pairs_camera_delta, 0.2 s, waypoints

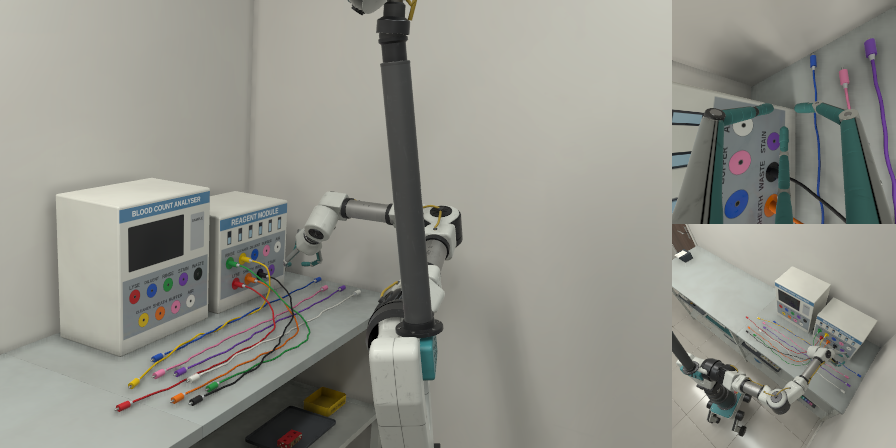R -125 113 2295, -29 39 88, 12 92 -37, 38, tips 0 -25 200, 22 13 200, -22 13 200. Base. Camera 1660, 6 -97 -23

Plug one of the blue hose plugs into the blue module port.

position x=+15 y=+3 z=+32 rotation rx=-1.1 ry=+13.0 rz=+2.6 grip=+1 thumb thumb_x=+0 thumb_y=+0 thumb_z=+0 index index_x=+0 index_y=+0 index_z=+0 middle middle_x=+0 middle_y=+0 middle_z=+0 | base forward=+0 left=+0 turn_left=+0.0
